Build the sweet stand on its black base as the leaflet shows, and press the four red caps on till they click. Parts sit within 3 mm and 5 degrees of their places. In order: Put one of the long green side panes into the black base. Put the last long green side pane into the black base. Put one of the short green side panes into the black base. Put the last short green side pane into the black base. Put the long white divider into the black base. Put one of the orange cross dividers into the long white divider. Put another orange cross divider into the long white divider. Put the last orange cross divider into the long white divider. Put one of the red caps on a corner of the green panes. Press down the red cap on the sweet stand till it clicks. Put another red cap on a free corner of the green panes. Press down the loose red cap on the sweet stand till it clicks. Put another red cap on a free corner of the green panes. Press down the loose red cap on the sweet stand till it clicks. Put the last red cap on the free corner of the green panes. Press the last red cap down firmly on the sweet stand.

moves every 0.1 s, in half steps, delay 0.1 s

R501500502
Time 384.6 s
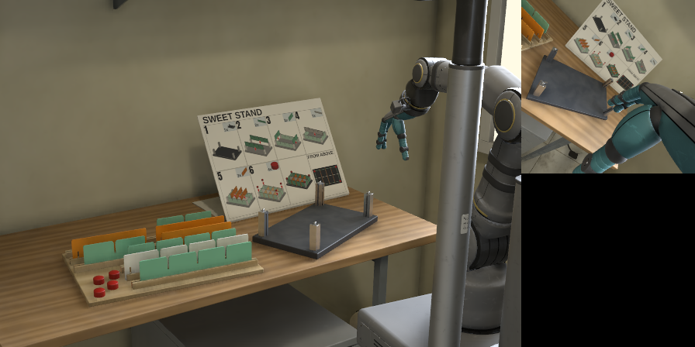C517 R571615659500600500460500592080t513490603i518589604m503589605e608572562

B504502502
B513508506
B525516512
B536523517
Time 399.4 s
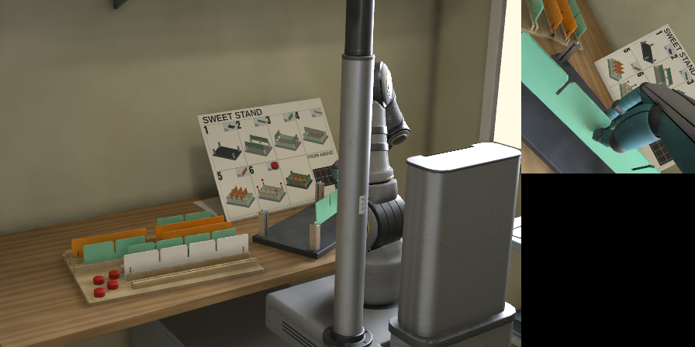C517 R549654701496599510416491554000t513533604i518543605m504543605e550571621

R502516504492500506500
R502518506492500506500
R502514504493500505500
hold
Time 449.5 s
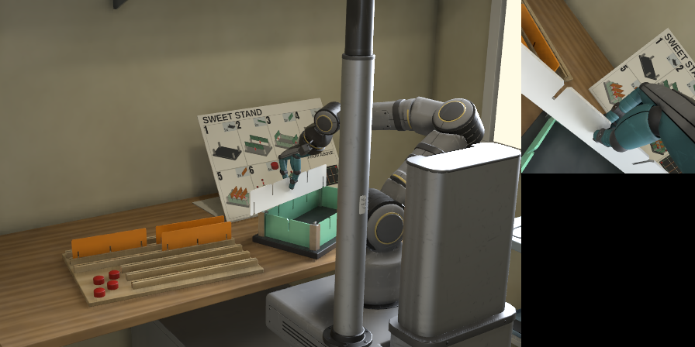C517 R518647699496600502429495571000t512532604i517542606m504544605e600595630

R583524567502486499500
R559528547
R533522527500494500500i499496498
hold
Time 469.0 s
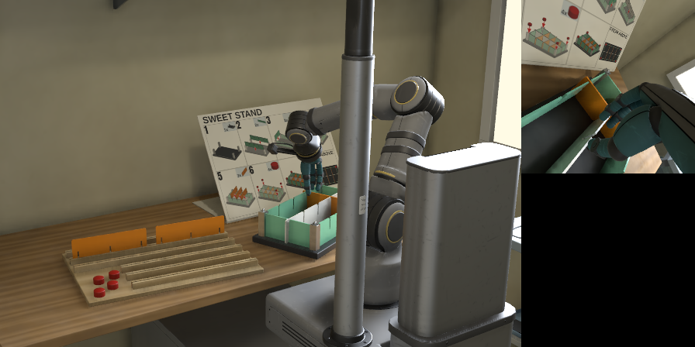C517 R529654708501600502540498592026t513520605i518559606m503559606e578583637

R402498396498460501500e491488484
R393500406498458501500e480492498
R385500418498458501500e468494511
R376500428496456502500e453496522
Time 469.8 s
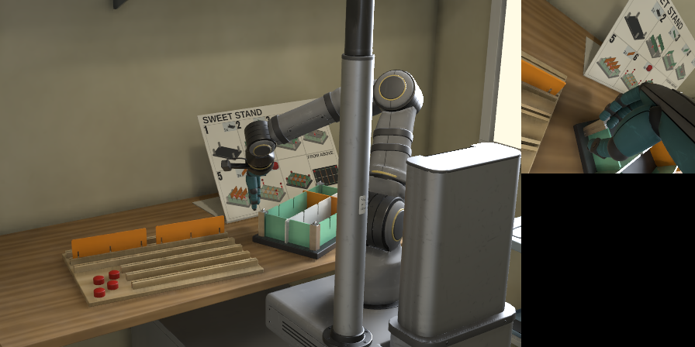C517 R491654682501600501495499600026t513520605i518559606m503559606e568580637

R358504493499460503500e416534557
R358510503499462503500e412546559
R362516513499464503500
R369524518501468502500
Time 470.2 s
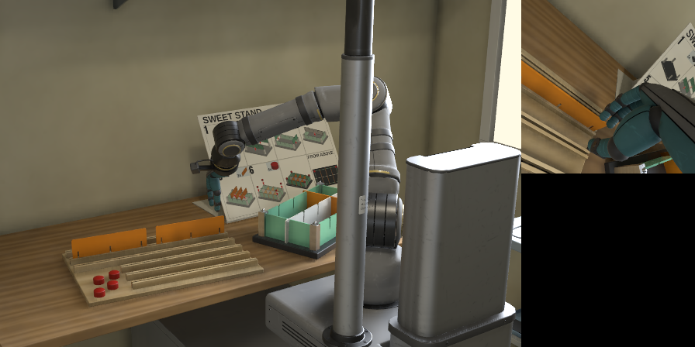C517 R468655681500600500473500596026t513520605i518559606m503559606e555584646

R396532520501474502500
R426536516501482502500
R462528512
R483516507
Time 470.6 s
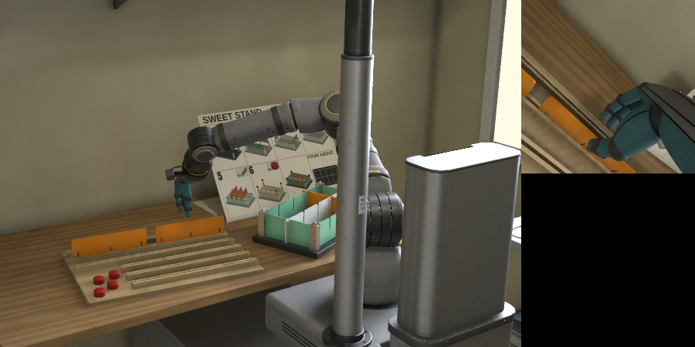C517 R452660684500600499459501591026t513520605i518559606m503559606e542593653

hold
hold
hold
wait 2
R503498501
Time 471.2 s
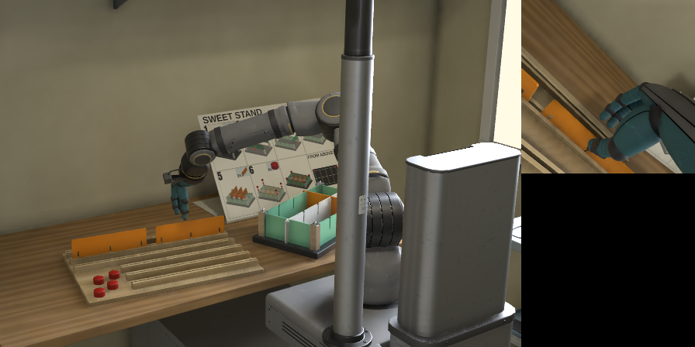C517 R451661685500600500459500591026t513520605i518559606m503559606e540595654

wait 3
R501526502t500504500i500495500m500496500
R499550503499498498500t500507500i500493500m500494500
R499564503i500493500m500494500
R501556502t500506499i500492499m500494499
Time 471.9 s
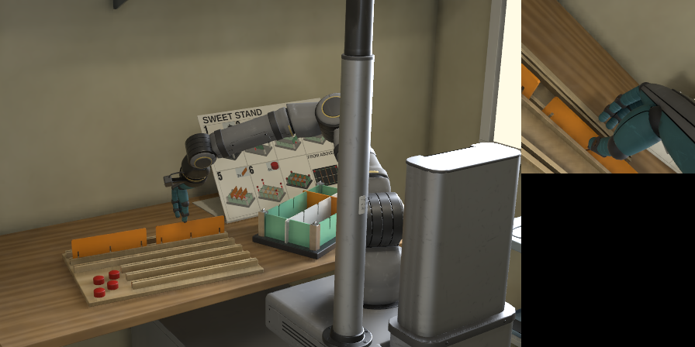C517 R451664685500600500458500591020t513523605i518556606m503556606e540596655

R500538500t500505500i500493500m500494500
Rt500504500i500493500m500494500
Rt500504500i500494500m500495500
Rt500505500i500494499m500494499
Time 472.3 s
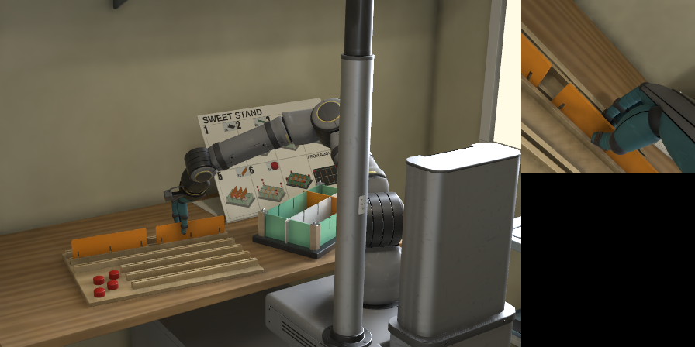C517 R450672685500600500458501591006t513529605i518547606m503549606e538599656

Rt500505500m500495500
Rt500502499m500499500
Rt501506497i499495498m501499499
Rt501510496i499492497m501498498
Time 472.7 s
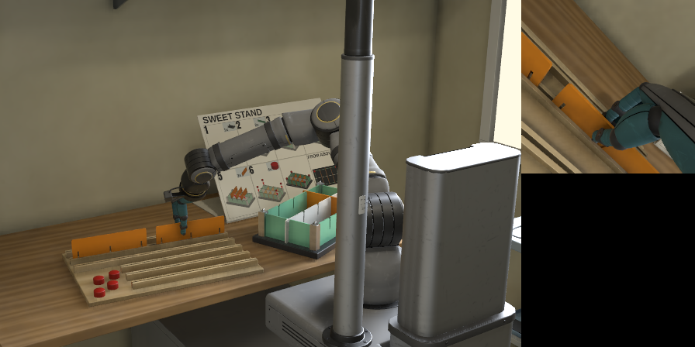C517 R450672685500600500458501591000t513531605i518544606m503544606e538599656

Rt501511496
Ri499492497m500497498
hold
R503498501
R503490501
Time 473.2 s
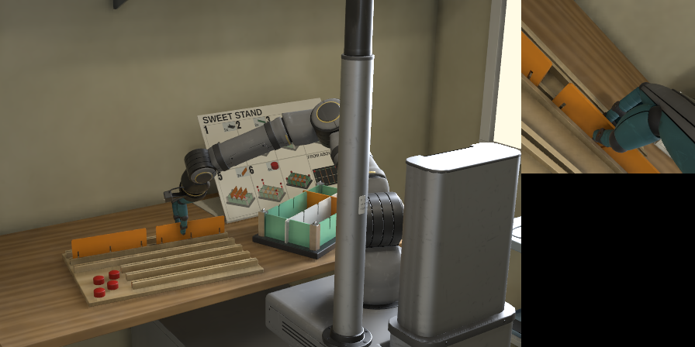C517 R450672685500600500458501591000t513532604i517543606m504544605e538599656

R503480501
R502464499
R500446500
R500426500
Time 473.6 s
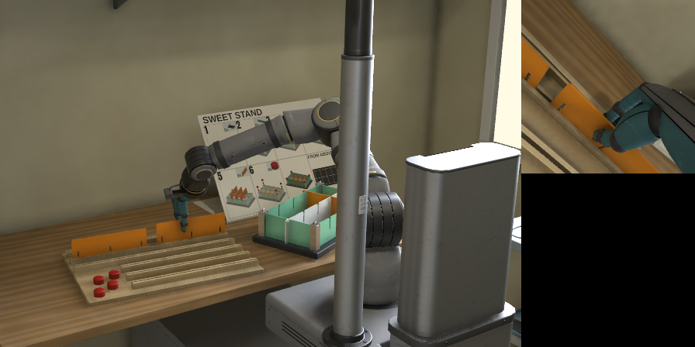C517 R451670685500600500458501591000t513532604i517543606m504544605e539598656

R500412500
R502410499
R500418500
R500444500
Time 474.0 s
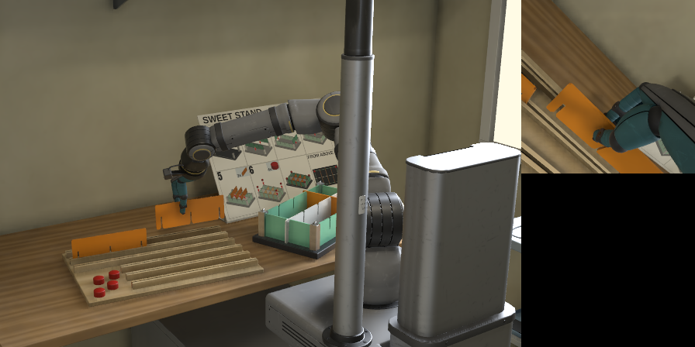C517 R451657685500600500458500591000t513532604i517543606m504544605e541594654

hold
hold
R503496501
hold
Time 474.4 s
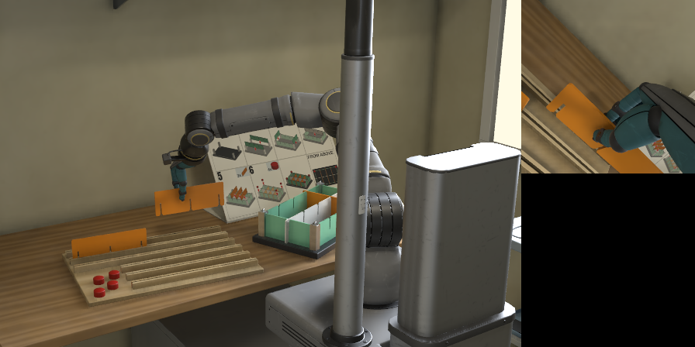C517 R450650685500600500458501591000t513532604i517543606m504544605e541592652

hold
R522492510500508500500
R545486520501518502500
R579484532503530501500
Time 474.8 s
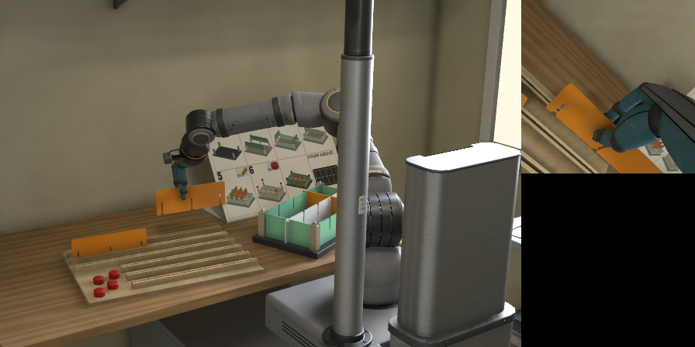C517 R452649686500600500460500591000t513532604i517543606m504544605e542592652

R601486540503540501500
R617490546502546499500
R623494550502548499500
R623496550502548499500
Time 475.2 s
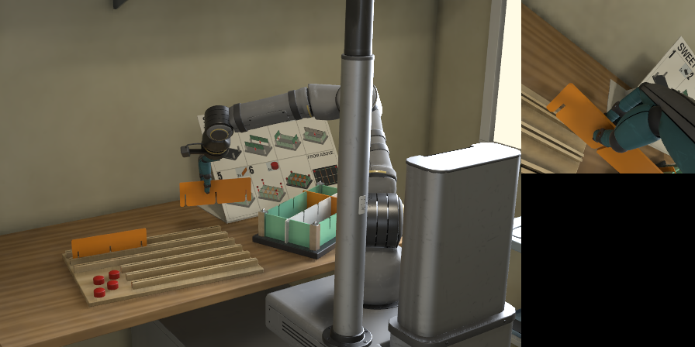C517 R468647692499600501480499598000t513532604i517543606m504544605e550587649

R623498550502548499500
R625500549502548499500e548480471
R625500549504548498500e543484473
R625500549504548498500
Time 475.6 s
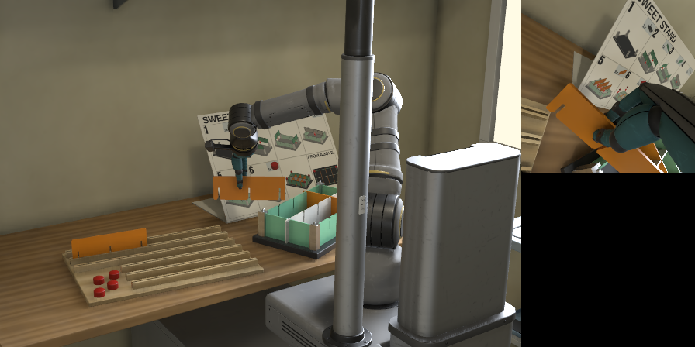C517 R488647700500600502507498600000t513532604i517543606m504544605e559582643

R622500548504548498500
R623502550502550499500
R623504550502550499500
R623510550501548497500
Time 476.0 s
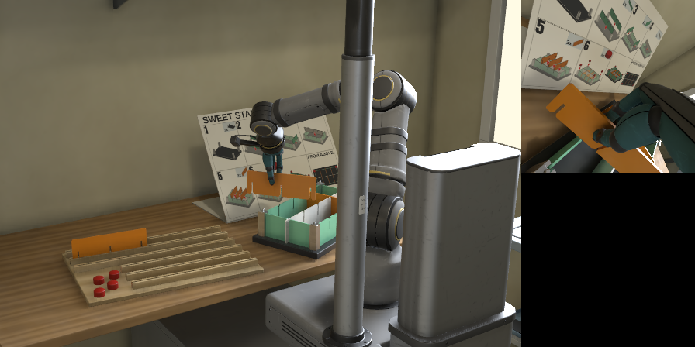C517 R508647707501600504534496594000t513532604i517543606m504544605e565580639

R620516547503546497500
R599522539503538497500
R571526529502528499500
R539522516502516499500m500498499
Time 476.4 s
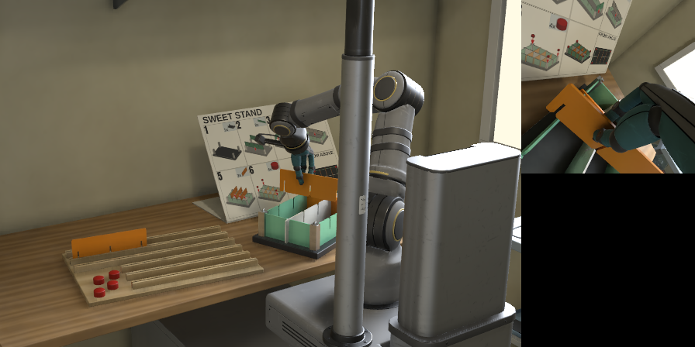C517 R528651714503600505557495582000t513532604i517543606m504544605e568580638

R518512507
hold
hold
hold
hold
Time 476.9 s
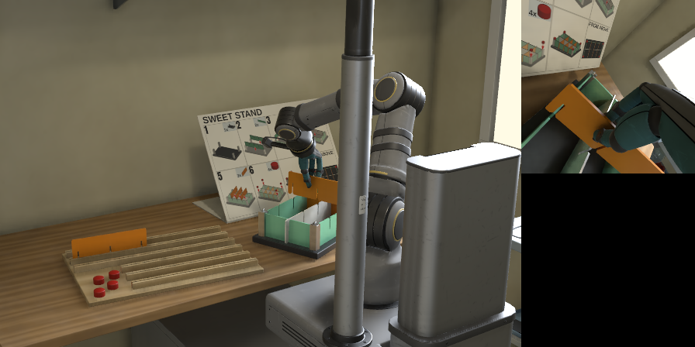C517 R530652715503600505560494580000t513532604i517543606m503544605e569581639

hold
hold
R498500501
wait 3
R503504501496502502500
R503508503494504502500
R503516503494504502500
R503520503
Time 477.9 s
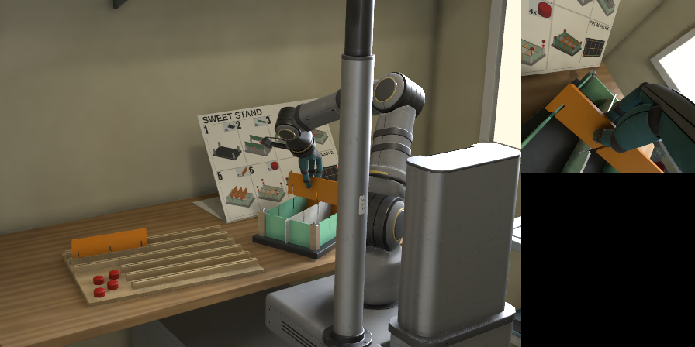C517 R530653715503600504560495580000t513532604i517543606m503544605e569581640

R501526502
R500532500
R500532500
R500528500
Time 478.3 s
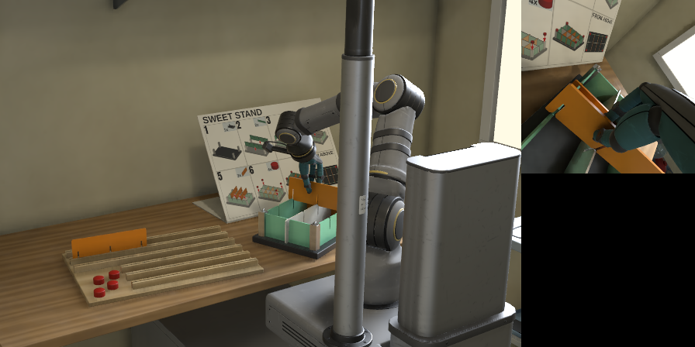C517 R531657716502600502561497579000t513532604i517543606m503544605e569583642

R500518500
hold
hold
hold
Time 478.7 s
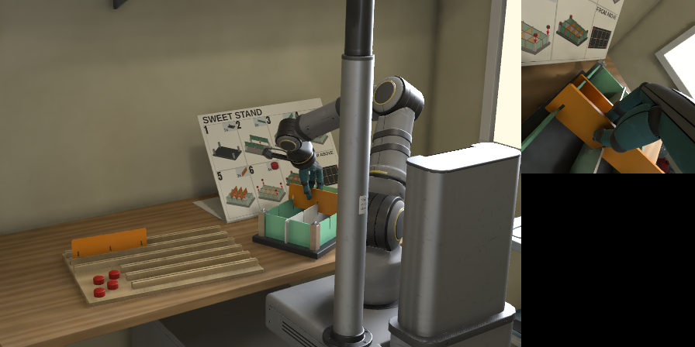C517 R531661715502600502561497579000t512532604i517543606m503544605e569584643

hold
R500502500499500498500
R498506501
R498512501
R500516500
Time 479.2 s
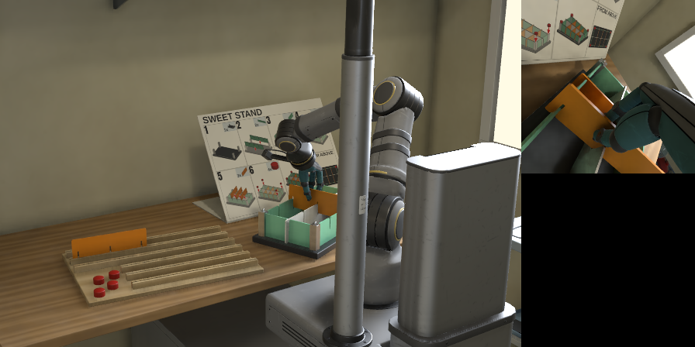C517 R530661715503600502561497579000t513532604i517543606m503544605e569584643

R500522500
R500524500
R500528500
R500530500
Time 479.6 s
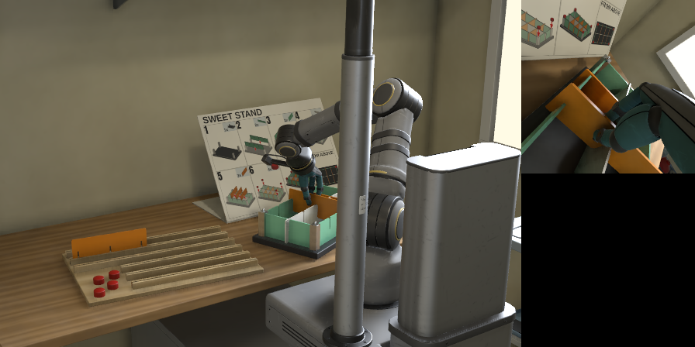C517 R530665715503600502561497579000t513532604i517543606m503544605e569585645

R500526500
R500522500
hold
hold
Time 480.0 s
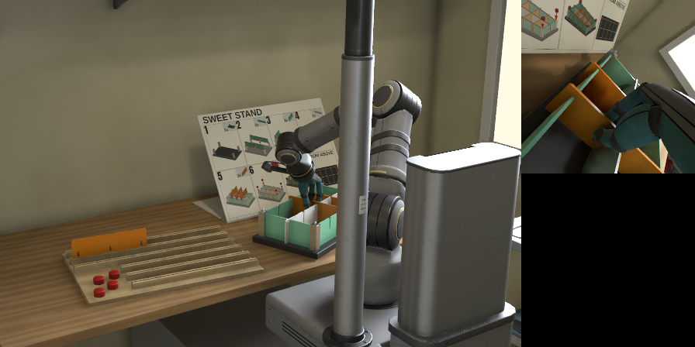C517 R530669715503600502561497579000t512532604i517543606m503544605e569587647

hold
hold
Re494494496
Re478484490
Re464474481
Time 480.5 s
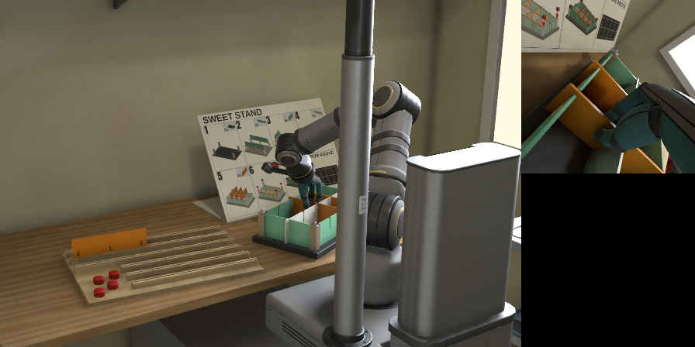C517 R530670715503600502561497579000t512532604i517543606m503544605e568587647

Re456472477
R501500502t501505499i500496499m500499500
Rt500499500i500501500m500501500
hold
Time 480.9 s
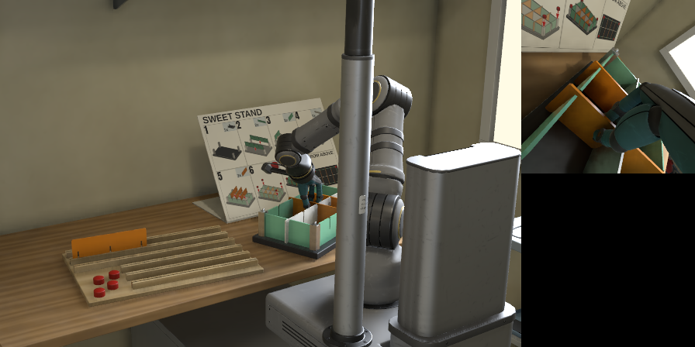C517 R530670715503600502561497579000t512532604i517543606m503545605e563583644

Rt500498500i500502500m500502500
R500498500t500499500i500506501m500503500
R500494500t500498499i500506500m500504500
R500480500t500491500i500516499m500509500e508498494
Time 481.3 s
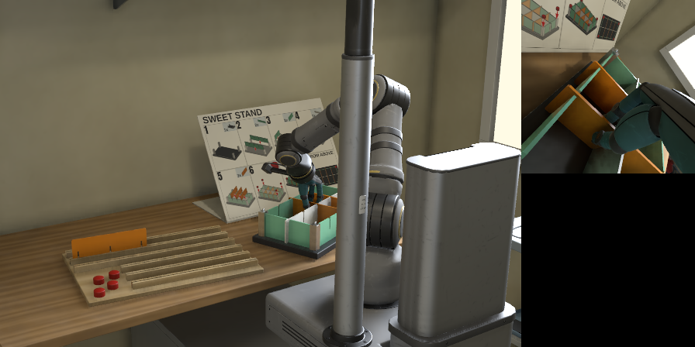C517 R531670715503600502561497579003t512529605i517543606m503547605e562583644

R500462500t500490500i500515499m500511500
R493444490500498500500t500493500i501511499
R482430473501494502500
R465432448501486502500
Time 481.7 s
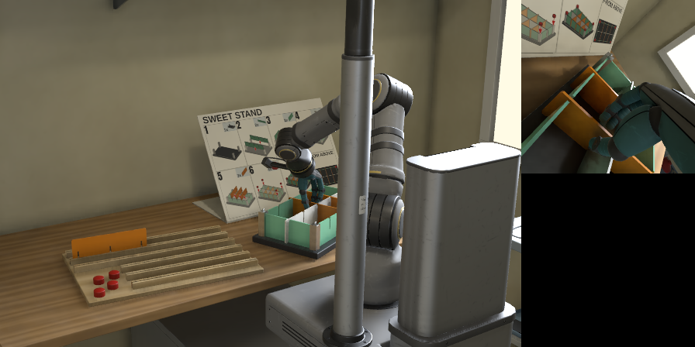C517 R530665715503600502561497579024t512521604i517558605m503557605e563582642

R445446421502478504500
R428466402500474504500
R418480393500470504500e458458405
R412490394500470504500
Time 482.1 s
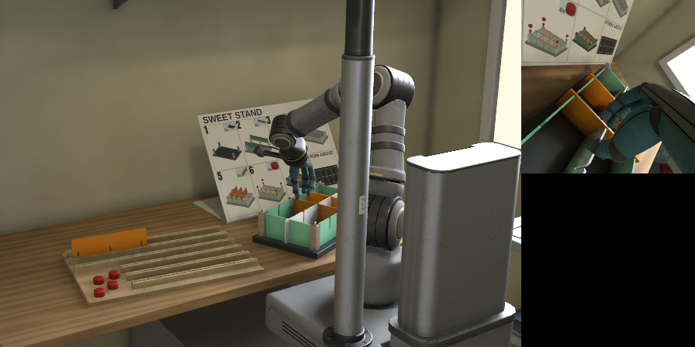C517 R522655704501600504553497585026t512520604i518559605m503559605e561575630

R406494396500468504500
R400498401500466504500e425484388
R396502407500466504500e426494397
R388502415500466506500e441500421
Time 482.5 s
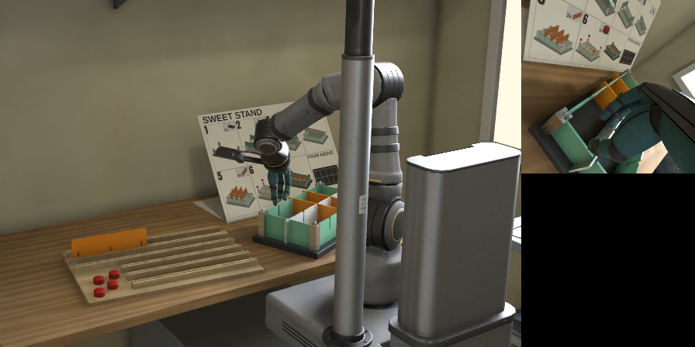C517 R507654688497600504537497593026t512520604i518559605m503559605e551569614

R382502422499466507500e454506448
R380500431499464507500e452508457
R374500438499464507500
R371500446499464507500
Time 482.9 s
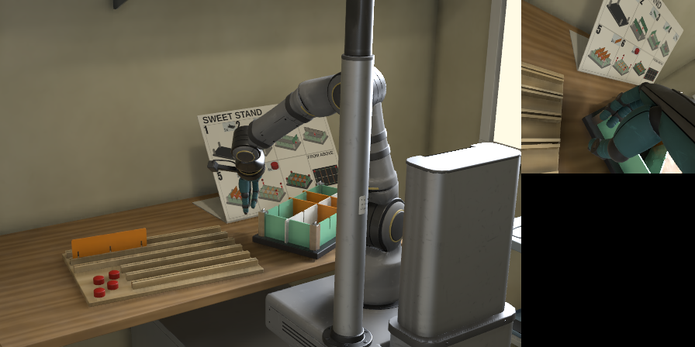C517 R488654675494600504519497598026t512520604i518559605m503559605e541570602

R366502455497464508500
R363502464497464508500
R361502474496464506500
R360500483499464507500
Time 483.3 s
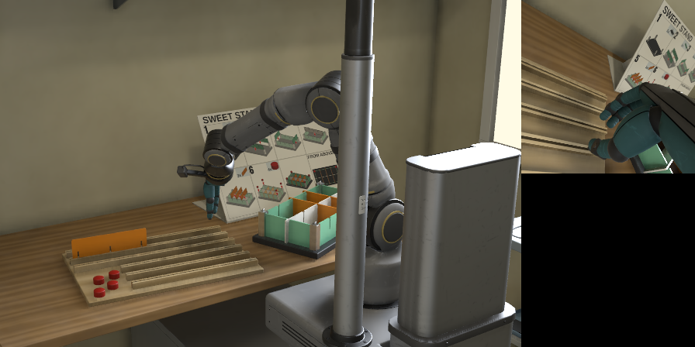C517 R463654666490599501496499600026t512520604i518559605m503559605e527575597

R360500492499464507500
R359502501497466508500
R360504507497468508500
R361510515497468508500
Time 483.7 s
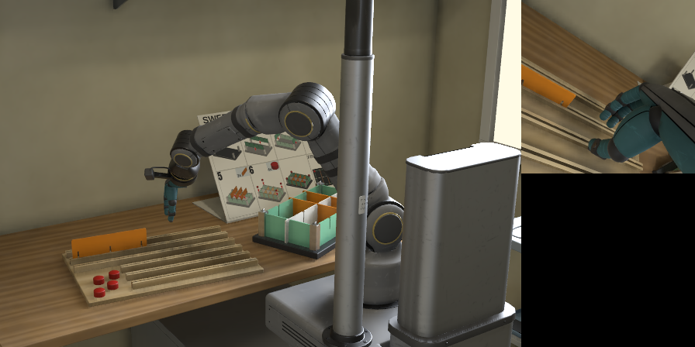C517 R443654664487599498479499598026t512520604i518559605m503559605e518580599

R365518520497468508500
R386526522498474505500
R417532520498482505500
R450526515500488504500
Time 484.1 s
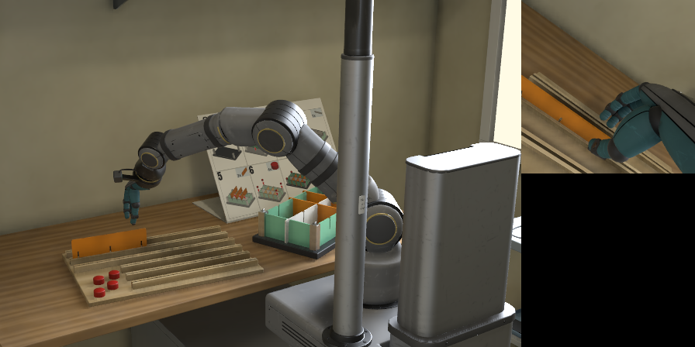C517 R421658667486599494463501593026t512520604i518559605m503559605e506590608

R475514508
hold
hold
R501498502
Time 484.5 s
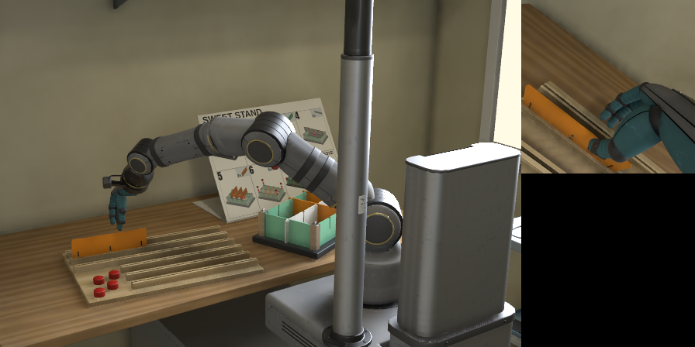C517 R415661668485599493458500591026t512520604i518559605m503559605e502596612

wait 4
R503496503
hold
hold
hold
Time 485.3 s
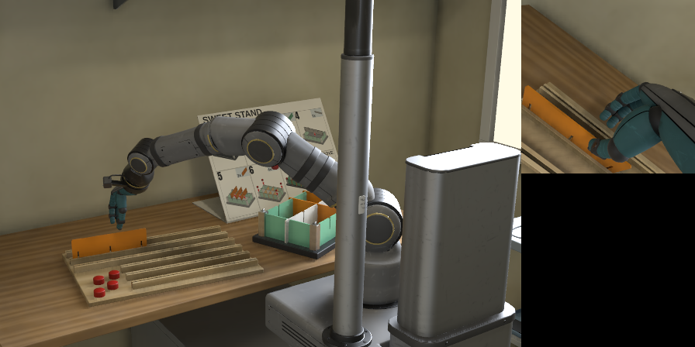C517 R415661669484598493458500591026t512520604i518559605m503559605e502595612

R501504502i500501500
R500526500t500504500i500497500m500495500
R500550500
R500562500
R500556500t500503500i500497500m500495500
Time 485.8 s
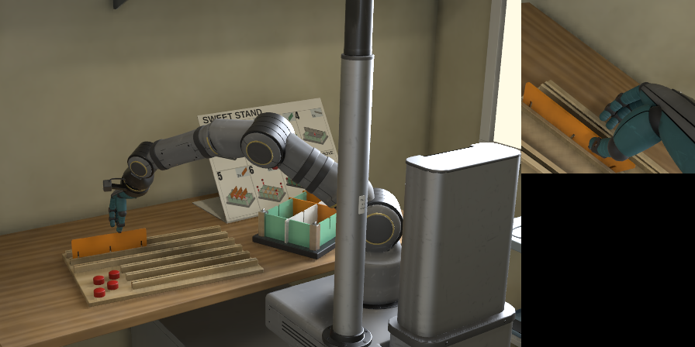C517 R414664669484598493458500591021t512523604i518558605m503555605e501597612

R501538502t500503500i500497500m500495500
Ri500497500m500495500
R503506501500502500500t500503500i500497500m500495500
Rt500503500i500496500m500495500
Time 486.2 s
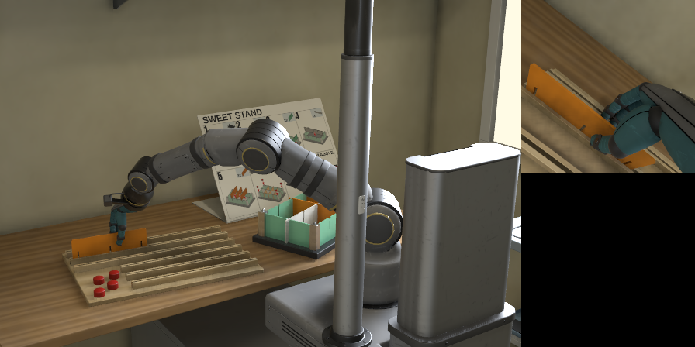C517 R414672668484598493458500591013t512526604i518554605m503550605e499599612

Rt500503500m500495500
Rt500504500i500496500m500495500
Ri500496500
Rt500504500i500496500m500500499
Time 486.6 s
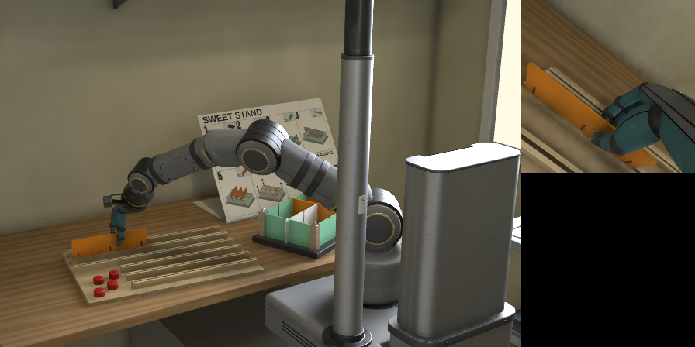C517 R414672668484599493459500591005t513529604i518550605m503544606e499600612

Rt500499500i500496500m500500499
Ri500496500
Ri500496500
R501498502t500502500i500500499
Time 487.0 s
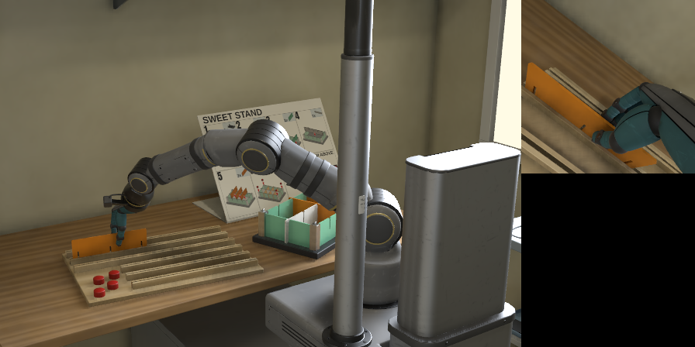C517 R414672668484599493459500591002t513530604i518545605m503545605e499600612

R501492502t501507498i499498498m500498499
R501482502t501511497i499496498m500497499
R503464501i499495498m500496498
R503446501
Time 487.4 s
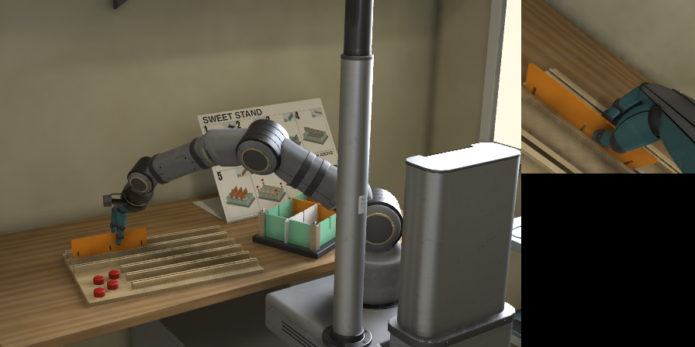C517 R414671669484599493459500591000t513532604i517544604m503544605e499599612

R502424499i500494498
R500410500m501496498
R501408502t501509497
R501418502
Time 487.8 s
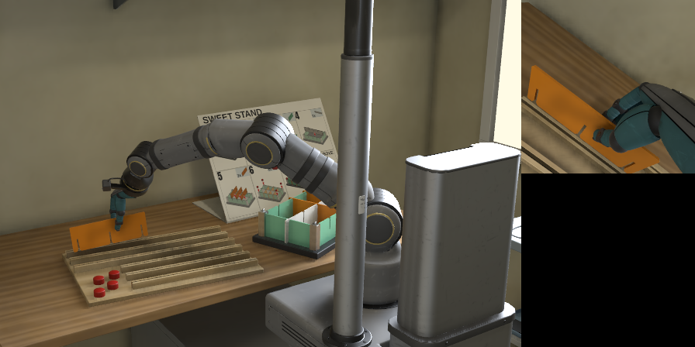C517 R414661668484598493459500591000t513532604i517544605m503544605e502596612

R503444501
R503470501
hold
hold
